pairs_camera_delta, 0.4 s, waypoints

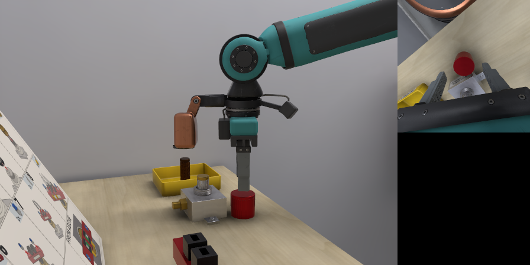R 84 86 732, 2 98 20, -7 20 -98, 72. Camera 301, -2 -98 -19

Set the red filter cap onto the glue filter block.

position x=+0 y=+27 z=+6 rotation rx=-0.4 ry=-0.1 rz=+0.2 grip=-10
